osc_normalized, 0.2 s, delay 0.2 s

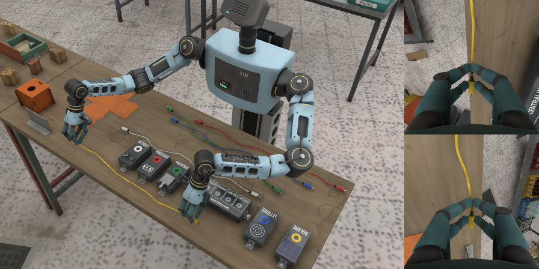R 565 -476 75, 35 3 -94, 94 -3 34, 0, tips 19 -5 132, 19 8 132, -19 11 130, -19 -12 130. L 587 118 74, 34 -4 -94, -94 3 -34, 0, tips 19 5 131, 19 -6 132, -19 -12 131, -19 12 131. Base. Camera 1138 559 1194, -57 -40 -72, -57 82 0

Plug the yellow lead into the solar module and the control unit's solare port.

[-0.001, -0.003, 0.130, 0.000, 0.000, 0.000, 1.00, 0.000, 0.000, 0.000, 0.000, 0.000, 0.000, 0.000, 0.000, 0.000, 0.000, 0.000, 0.000, 0.003, 0.004, 0.127, 0.000, 0.000, 0.000, 1.00, 0.000, 0.000, 0.000, 0.000, 0.000, 0.000, 0.000, 0.000, 0.000, 0.000, 0.000, 0.000, 0.000, 0.000, 0.000]
